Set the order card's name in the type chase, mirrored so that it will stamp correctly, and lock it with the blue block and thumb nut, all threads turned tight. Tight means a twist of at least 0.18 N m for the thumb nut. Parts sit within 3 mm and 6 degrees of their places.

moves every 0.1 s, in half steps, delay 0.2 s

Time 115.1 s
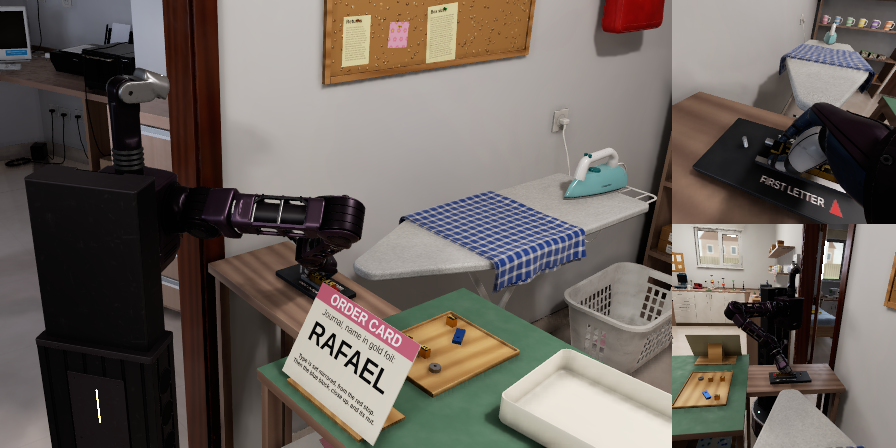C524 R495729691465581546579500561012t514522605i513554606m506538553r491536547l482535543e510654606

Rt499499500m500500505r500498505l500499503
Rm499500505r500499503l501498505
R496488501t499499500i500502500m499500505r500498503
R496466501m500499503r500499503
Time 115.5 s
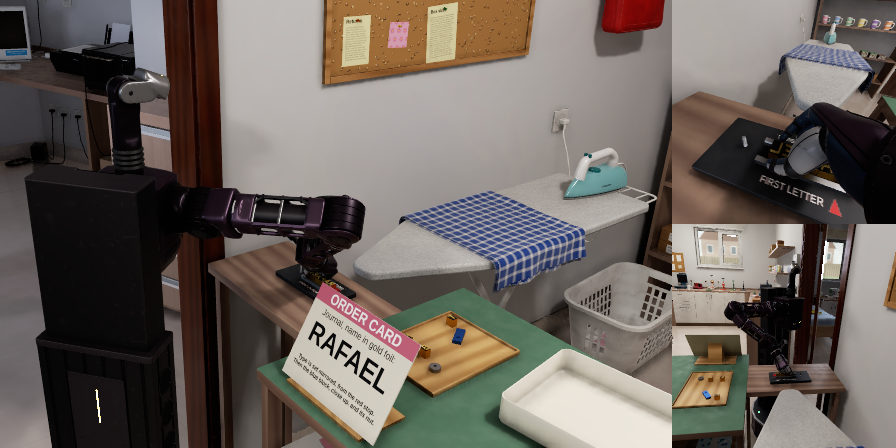C524 R495729691465581546579500561018t513518605i513560606m506538557r492535551l481534546e510654606

R515446494497506492500m500499503
R549436482493516481500r500500502l500500501e482438479
R580442468491524471500
R604454459489532466500
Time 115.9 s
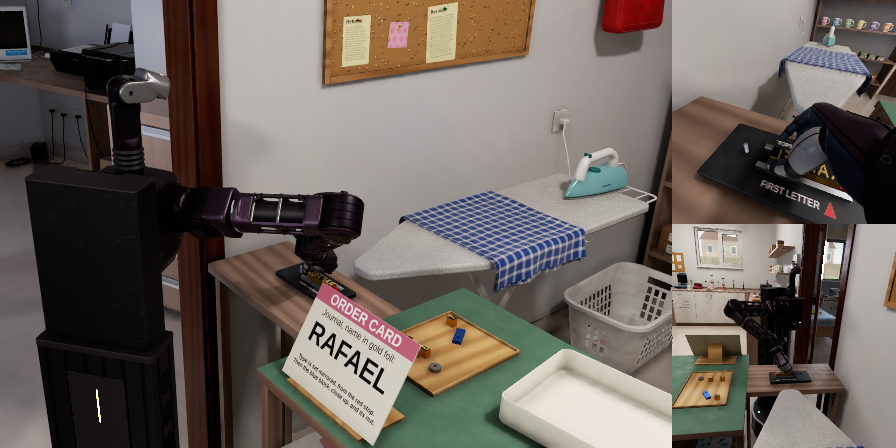C524 R497722690468583546581498559019t513517605i513562606m505536562r492534554l482533549e508647603

R619466452489536464500
R623476446488538466500
R623484440487540471500
R621490436487540475500
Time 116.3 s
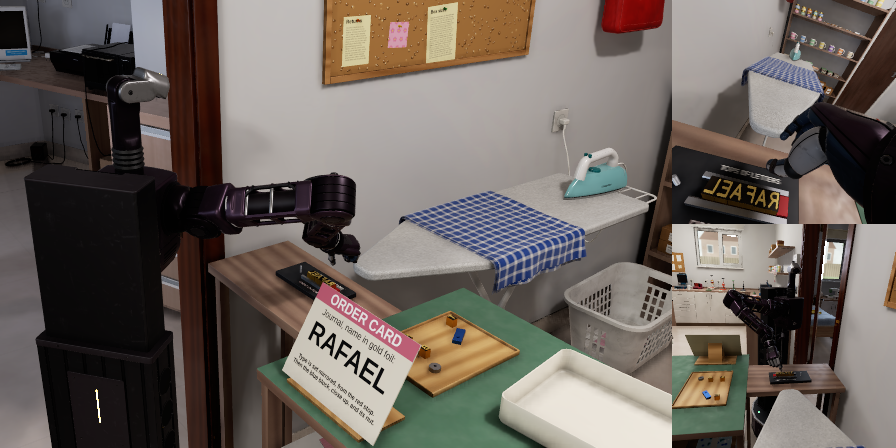C524 R519714682498590543589482542019t512517605i513562606m505536562r492534555l482533550e504638599

R619492430487540481500
R616496427485540488500e499486509
R613500420483542495500e502488516
R611506414479544501500e505486526
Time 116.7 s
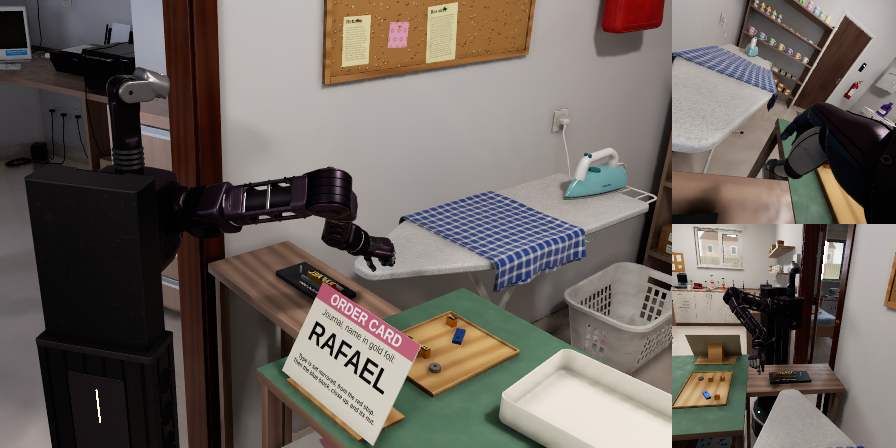C524 R544712668521592533594471519019t512517605i513562606m505536562r492534555l482533550e503635599

R605512408474544512500
R600518401467546521500
R587524402464546530500
R573532409464544535500
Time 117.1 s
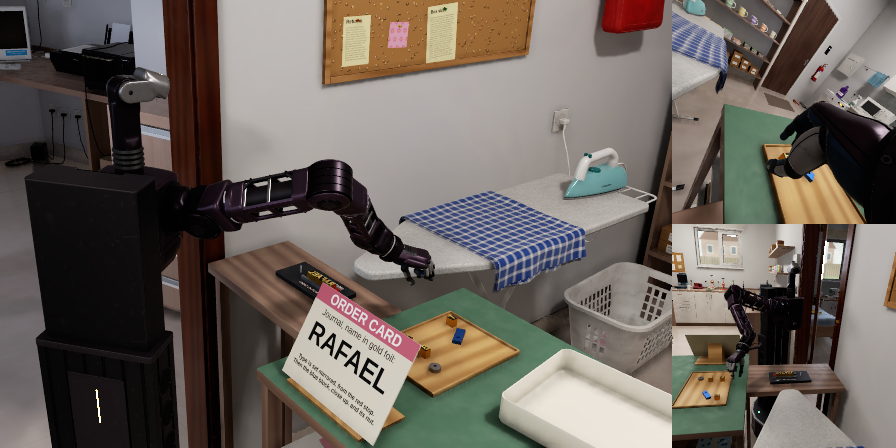C524 R566714650524596512597476495019t512517605i513562606m505536562r492534555l482533550e504633605

R556542420464538535500
R538552435469530531500
R521556454477520524500
R507556474487512516500
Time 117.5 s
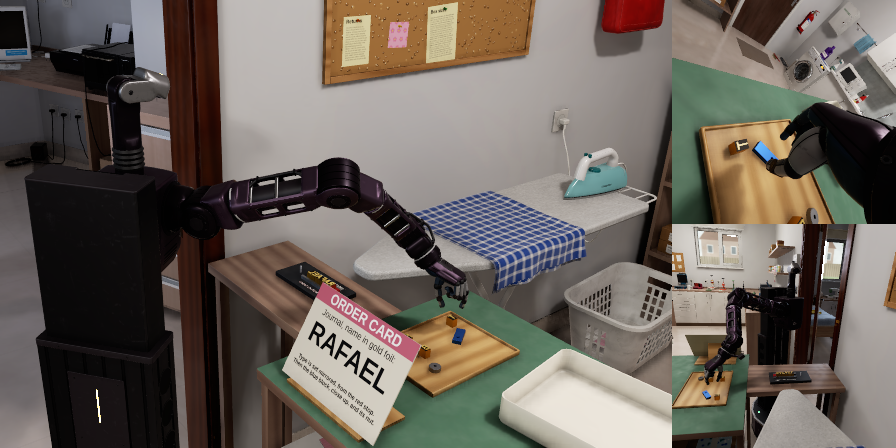C524 R579720632502599484596494472019t512517605i513562606m505536562r492534555l482533550e510642614

R500542489
hold
R497504499
hold
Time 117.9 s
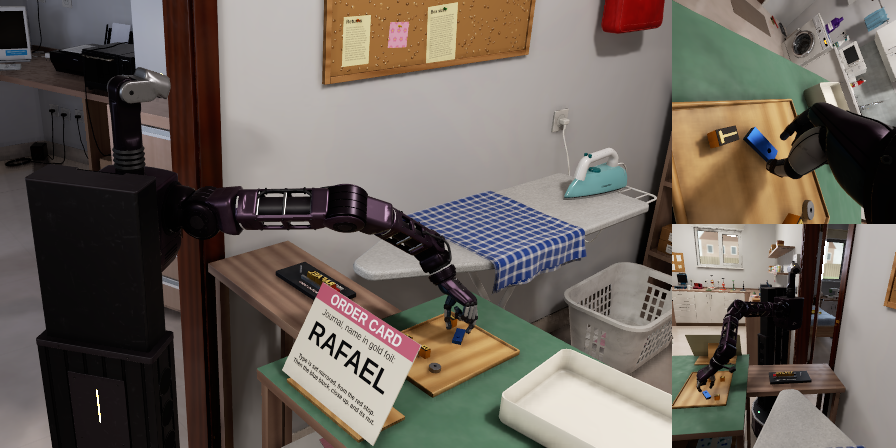C524 R581730627491597476594500465019t512517605i513562606m505536562r492534555l482533550e512652615

hold
R499506503498500501500
R499514503498498501500
R499518503
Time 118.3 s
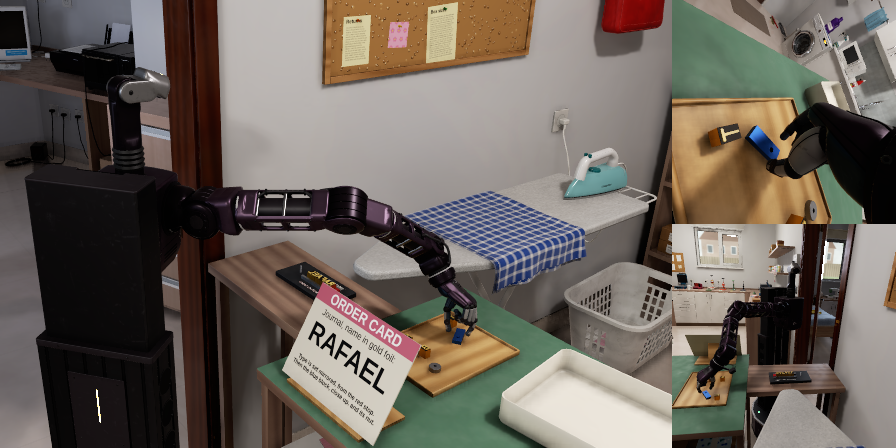C524 R581730627491597476594500465019t512517605i513562606m505536562r492534555l482533550e512653615

R500514500t500506500i500494500
R498510501
R498506501t500506500i500493500
Rt500505500i500493500
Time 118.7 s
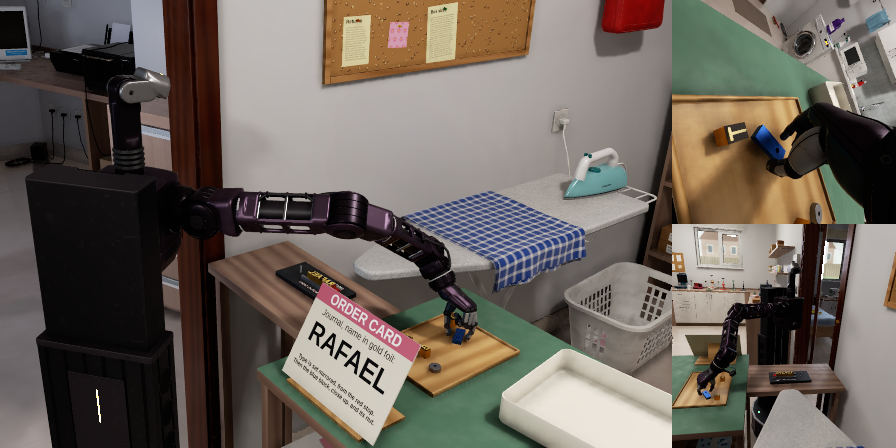C524 R581733627491597476594500466015t512520605i513559606m505536562r492534555l482533550e512656615

Rt500505500i500493500
Rt500504499i500495499
Rt501511497i502489496m500500498r500500499l500500499
Rt502517494i503483493m500500497r500500497l501500498
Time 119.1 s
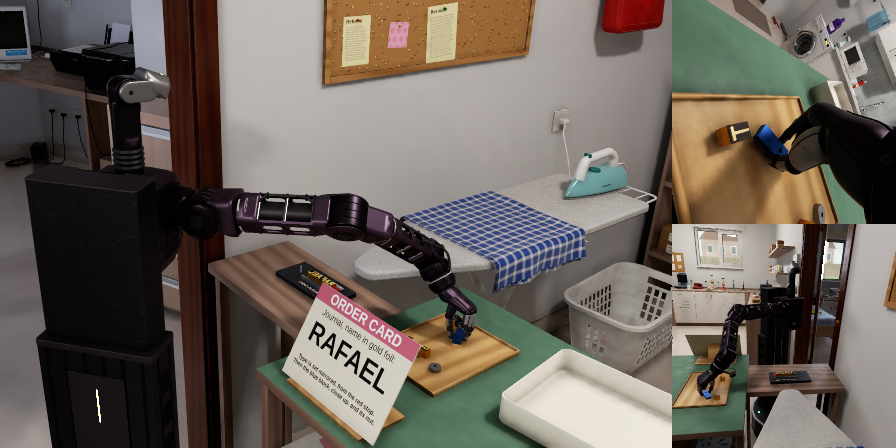C524 R581734627491597476594500466009t512524605i512554607m505536562r492534555l482533550e512656615

Rt502519493i503482493
Rt502520493i503481493m500500497l501500498
Rr500500498l500500498
Rm500500497r500500498
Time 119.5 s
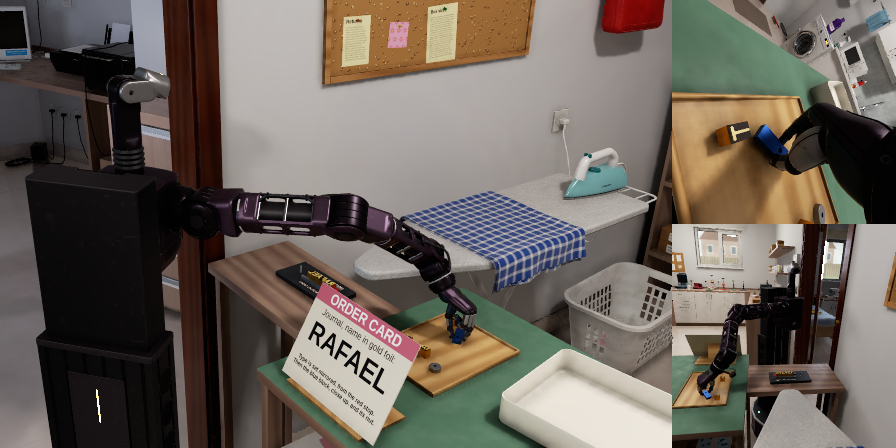C524 R581734627491597476594500466007t513525605i513553605m505537560r492534553l483533548e512656615

R496498500r500500498l500500498
hold
Rm500500498r500500498l500501498
hold
hold
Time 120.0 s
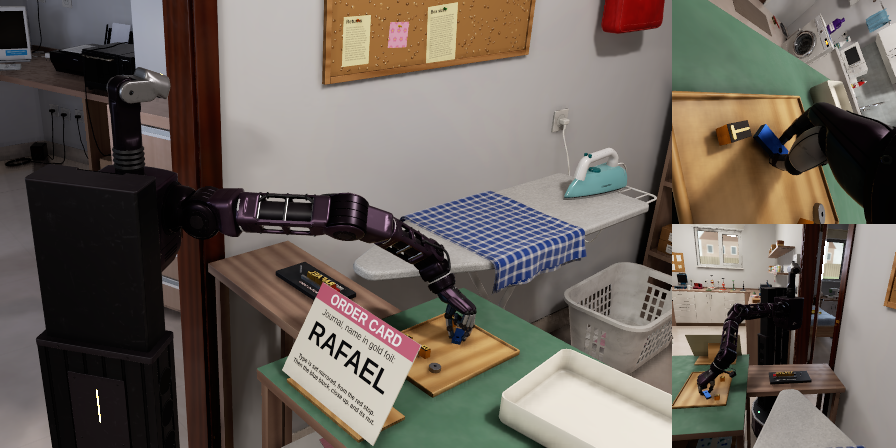C524 R581734627491597476594500466007t513525605i513553605m505537555r492534549l482533545e512656615

R498476501m500500498r500501499l500501499
R495452504500498500500
R485428512499484498500
R472420521499468498500m500501499r500501499l500501499
R456430531501450497500
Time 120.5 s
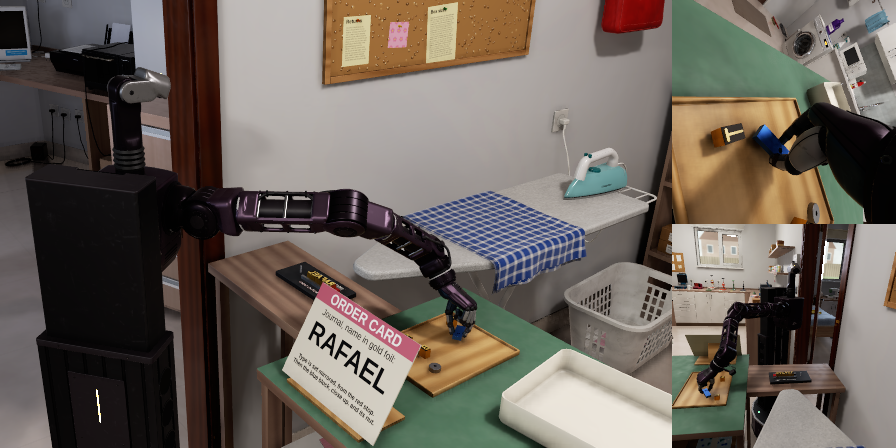C524 R581729627492597475594500467007t513525605i513553605m505537553r492534548l482535544e511648615

R446450537501438497500
R439468542501432497500
R438476544500430500500
R438482544500430500500
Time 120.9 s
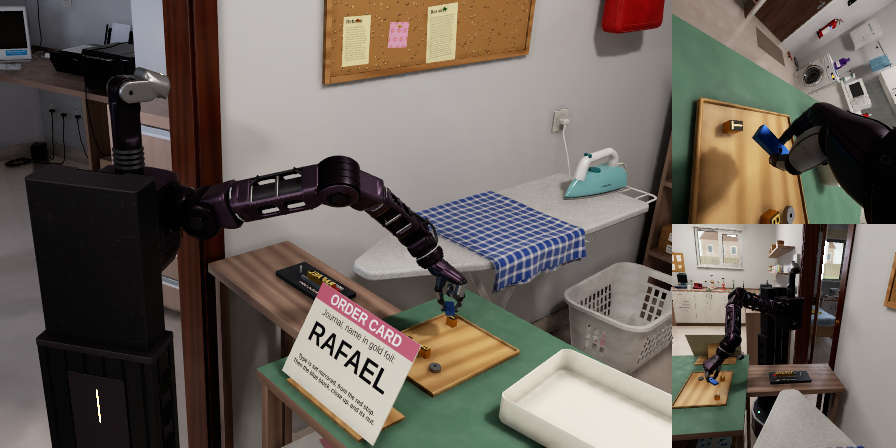C524 R573716633503597474600497502008t513525605i513553605m505538553r492535547l482535543e505630611

R439484544499430498500
R439488544499430498500
R441488543499430498500
R441490543497430499500
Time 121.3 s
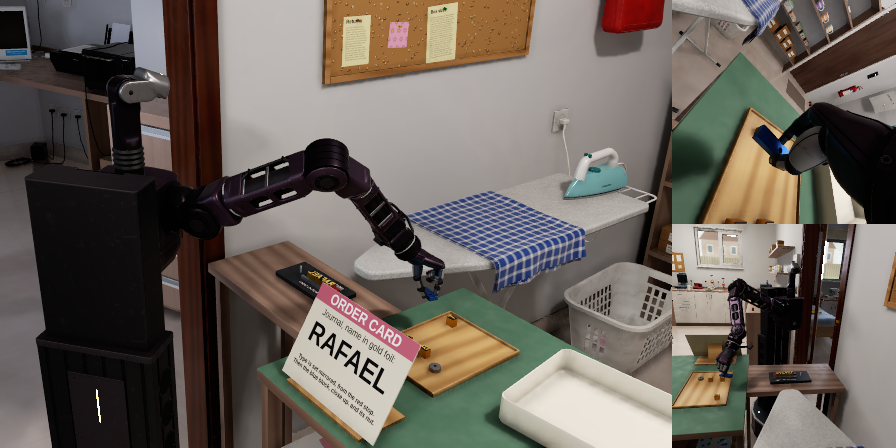C524 R562713642516596478588496548008t513525605i513553605m505538553r492535547l482535543e499624604

R441492543497428499500
R441494543497430499500
R443494542497430499500
R441494543497428499500
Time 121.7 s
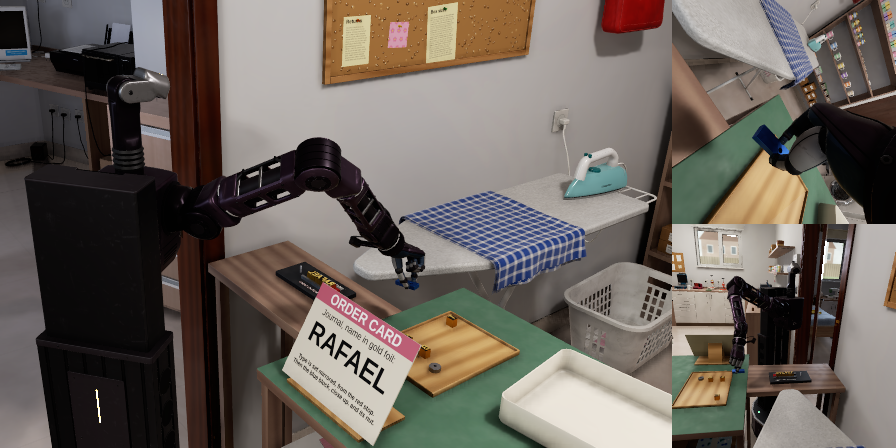C524 R551711650526596487556496583008t513525605i513553605m505538553r492535547l482535543e496622600

R443496542497428499500
R443496542497430499500
R443498542497430499500
R443498542496430500500
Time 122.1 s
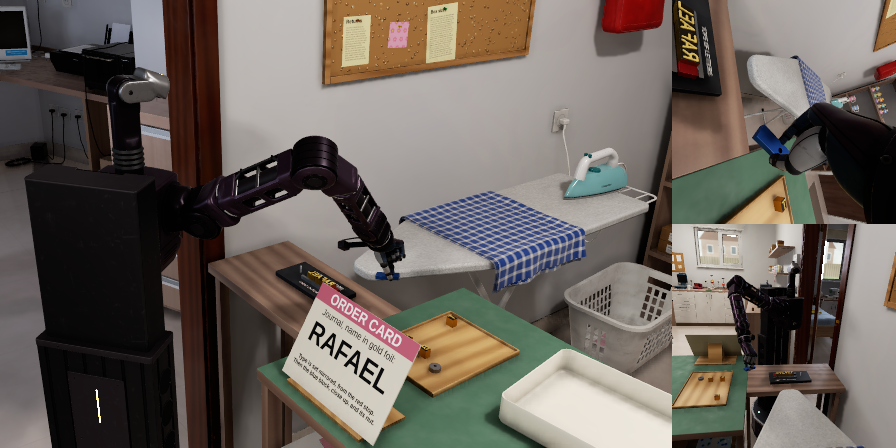C524 R540710659531595499511497599008t513525605i513553605m505538553r492535547l482535543e496621600

R444500544496430500500
R446500544496430500500
R444502544498430501500
R446502544498430501500
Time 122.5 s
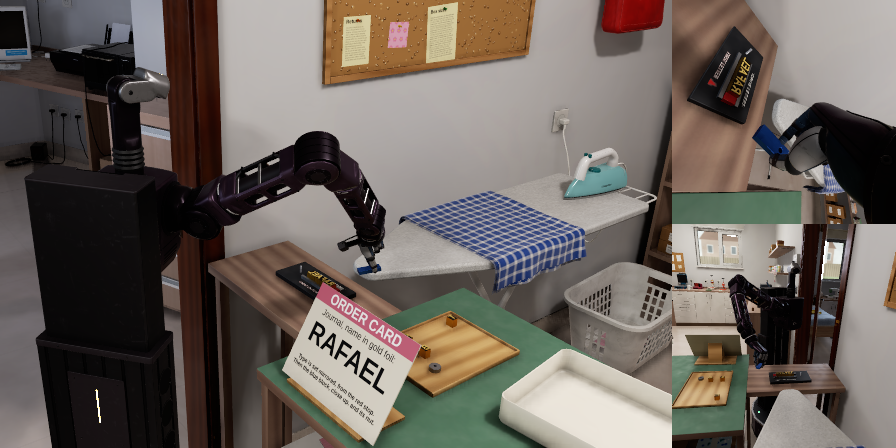C524 R528710667529595511464500593008t513525605i513553605m505538553r492535547l482535543e498620606

R446502544496430501500
R446504544496430501500
R446506544496430501500
R446506544496430501500
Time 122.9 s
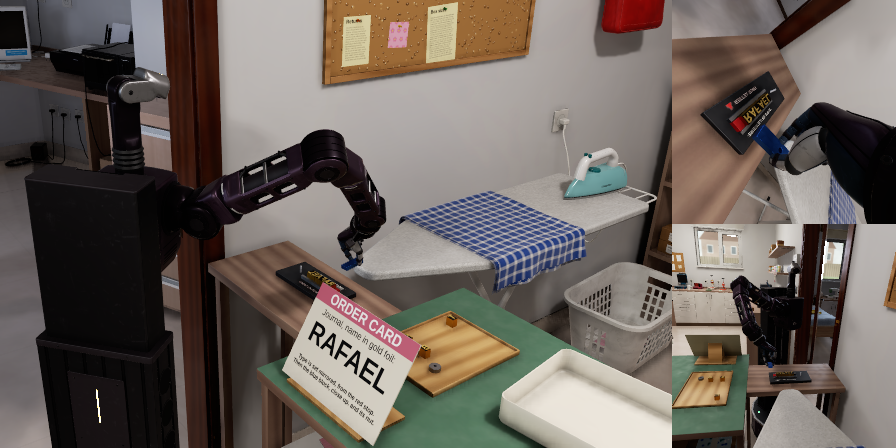C524 R518710676521595521425502566008t513525605i513553605m505538553r492535547l482535543e501622614

R446506544496430501500
R446508544498432501500
R446510545498430501500
R446512545498430501500
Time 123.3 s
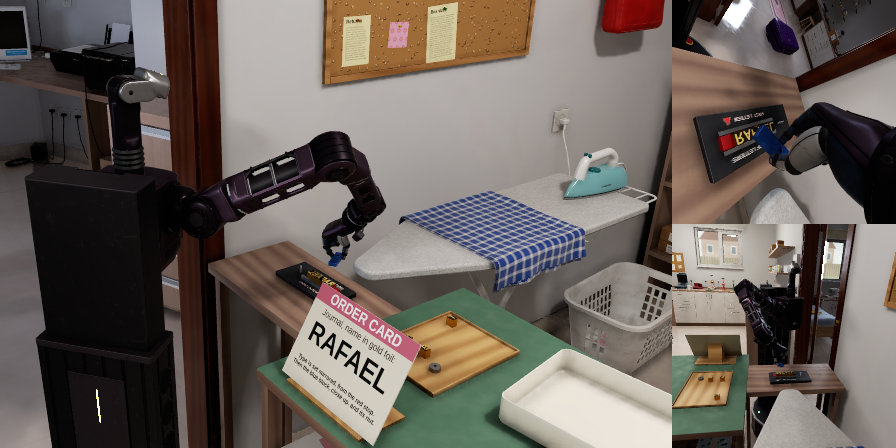C524 R507712684509596526403503524008t513525605i513553605m505538553r492535547l482535543e505627625

R446514545497432503500
R448518543499434503500
R449522542499434503500
R454524538499442503500
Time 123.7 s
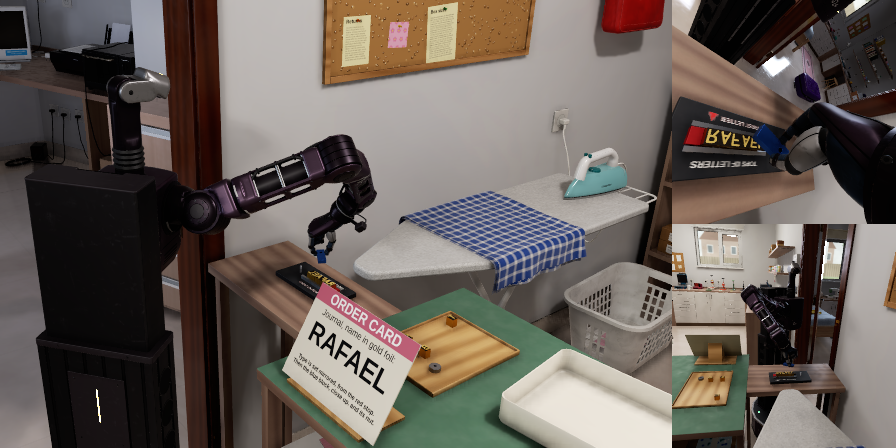C524 R497714693496597525403502478008t513525605i513553605m505538553r492535547l482535543e507632641

R461526532499452503500
R472530521501466502500
R480532514501476502500
R489522506
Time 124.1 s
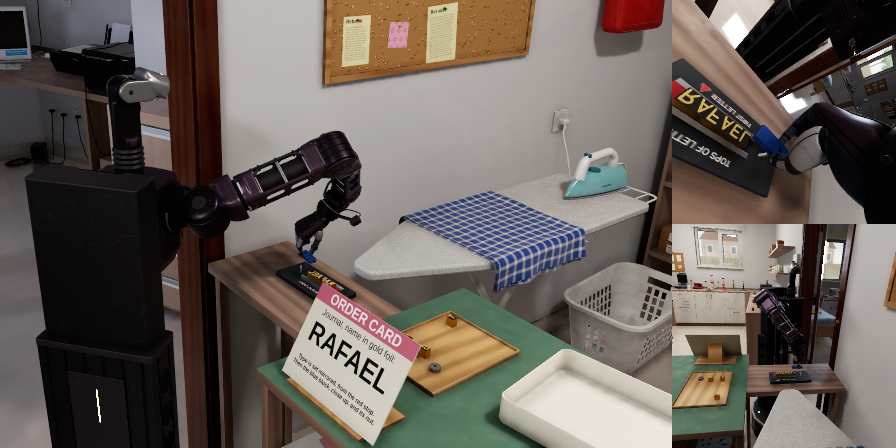C524 R488720700485597520418499443008t513525605i513553605m505538553r492535547l482535543e503636657

R494508502502496499500
hold
hold
hold
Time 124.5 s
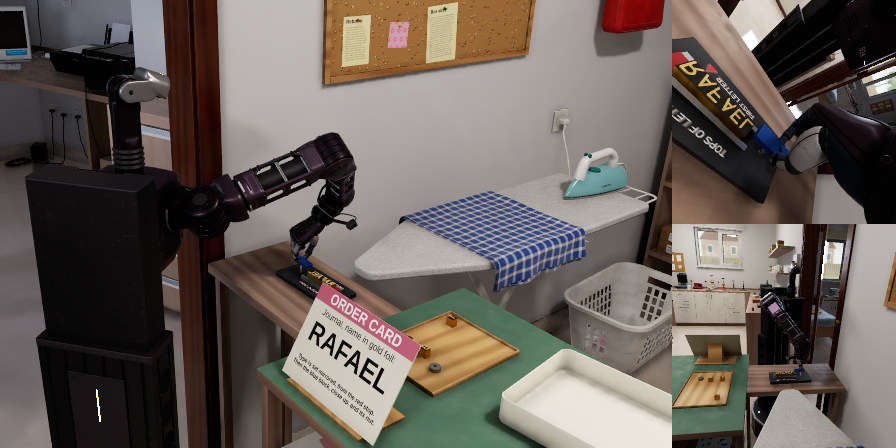C524 R486723701483597520422499437008t513525605i513553605m505538553r492535547l482535543e503638660

hold
hold
R499500498
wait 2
R499498498
hold
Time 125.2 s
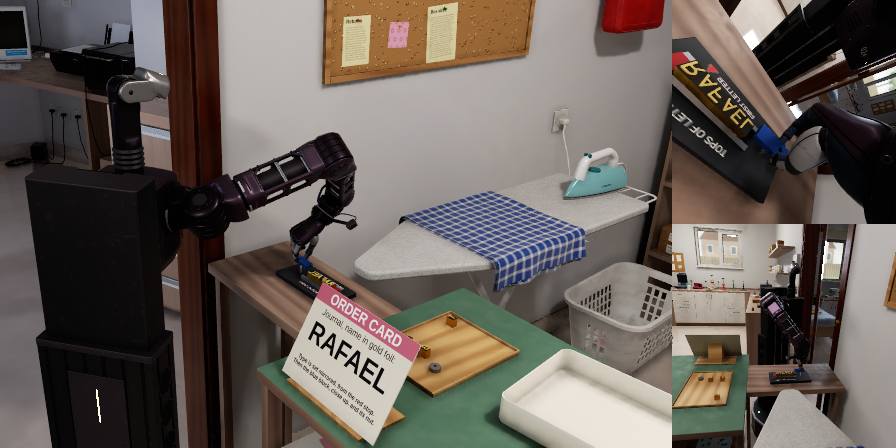C524 R487724701484597520422500437008t513525605i513553605m505538553r492535547l482535543e503638660

hold
R497502499497500499500
R496506500496502500500
R496510500493504498500
R497512499
R499512498
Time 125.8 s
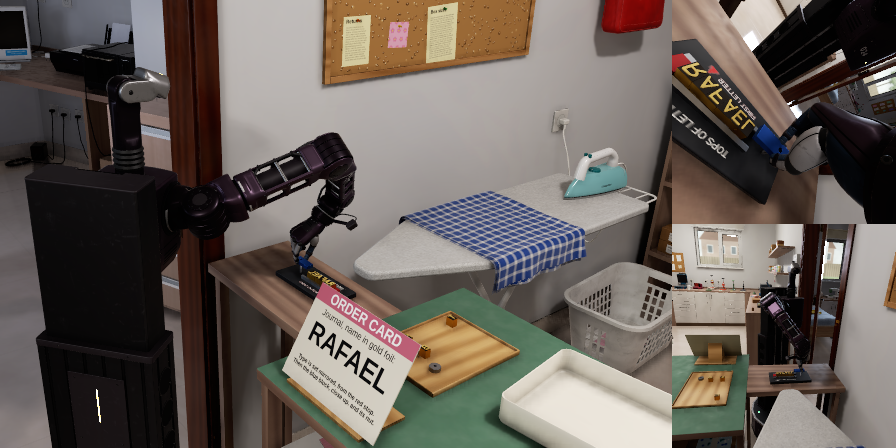C524 R486724701484597518422499438008t513525605i513553605m505538553r492535547l482535543e502638661

R497510499
R497510499
R497510499t501519494r499501499
R497512499
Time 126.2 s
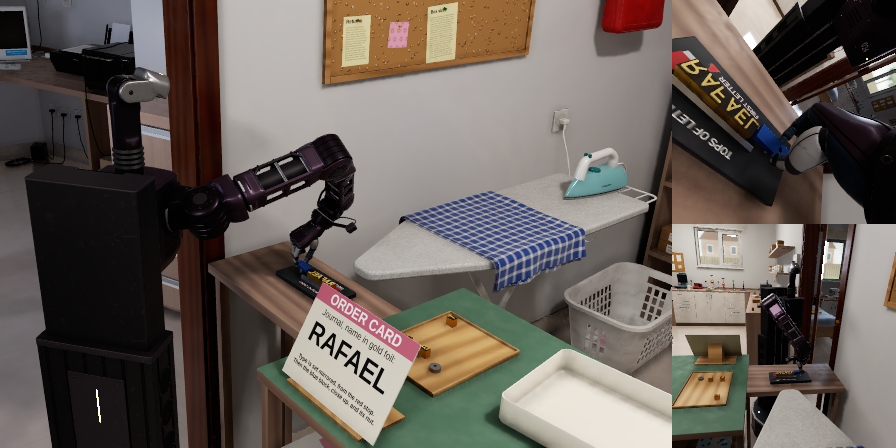C524 R487727701485597517421498439008t513525605i513553605m505538553r492535547l482535543e502640662

R497512499
R497512499
R498510501500500500500
R498508501
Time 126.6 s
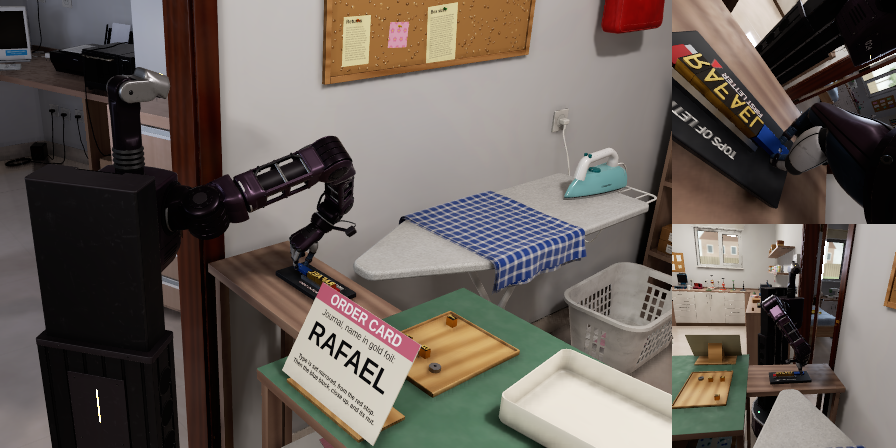C524 R486729701485597517421498439008t512525605i513553605m505538553r491536547l481535543e502641663

R497506499
R497504499
hold
hold
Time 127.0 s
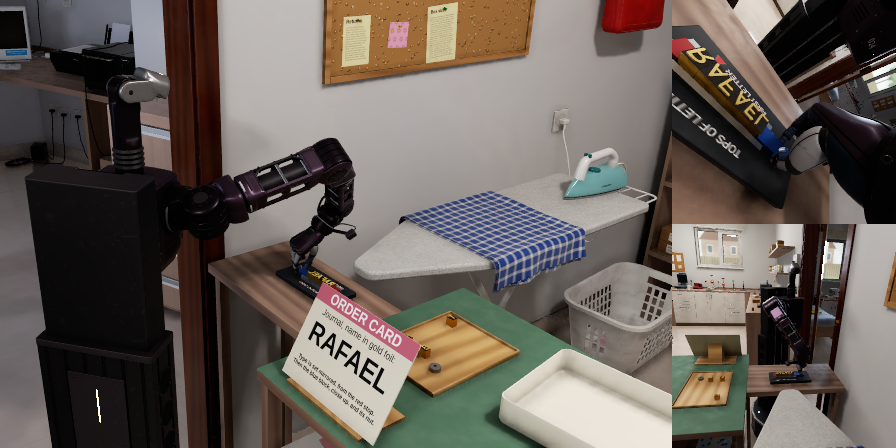C524 R487731701484597517421498439008t512525605i513553605m505538553r491536547l481535543e502643664

Rt501513496i502487496
Rt500503499i500497499
Rt500498500i500501500
Rt500497500i500503500
Rt500494500i500506500m500500501r500500501l500500501
Rt501495500i500506500m500499504r500499503l500498502
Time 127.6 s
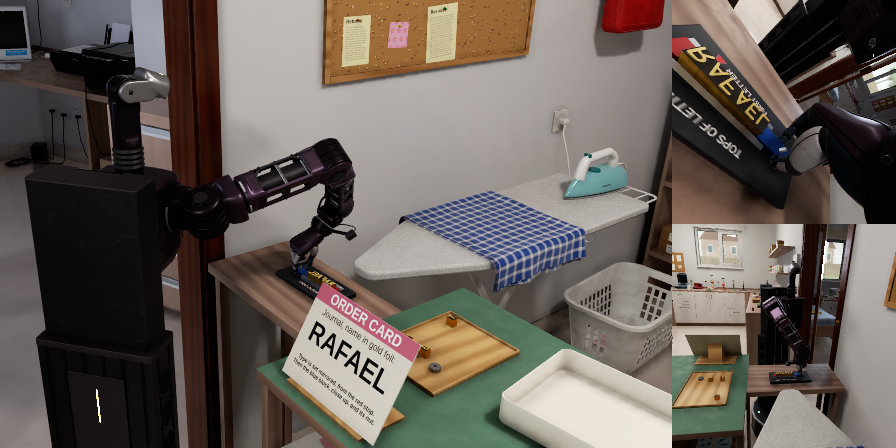C524 R487731701484597517421498439011t512523605i513555606m505538553r491536547l481535543e502643664

Rt501496500i500503500m500500505l501497503
Rm500500505r500498505l500499503
R497498499m500500505r500500504l501500502
R497490499t501499500m500500502r500500503
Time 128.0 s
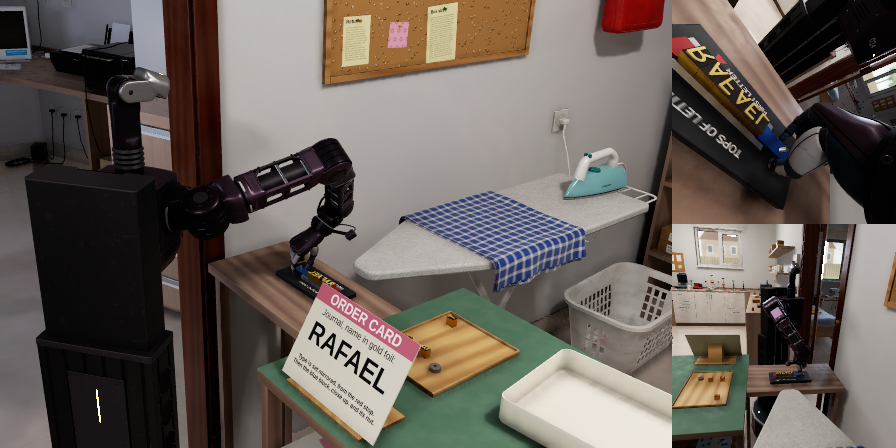C524 R487731701484597517421498439018t512518604i513560606m505537558r491535550l482533546e502643664

R497480499t501492500i500507500m500500502l500500501
R497466499t500493500m500500502r500500502l500500501
R497460499i500507500l500500501
R499458498t500494500i500507500l500500501
